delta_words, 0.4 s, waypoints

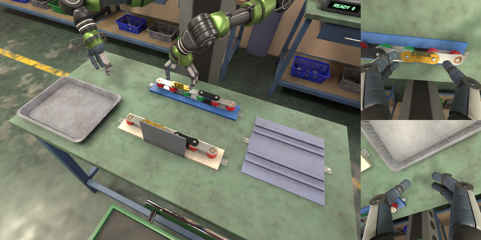R -296 479 639, 0 100 0, -71 0 71, 44, tips 0 -31 145, 12 30 147, -12 30 147. L 9 518 617, 0 100 0, -91 0 42, 91, tips 0 55 146, 12 -53 147, -12 -53 146. Base. Camera 1439, 2 78 62, 100 -2 0

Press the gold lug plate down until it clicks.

R open 1t500500500i500500500m500500500 L left 1 up 1 tipaway 0 close 36t500472498i500523499m500524499 B500500500
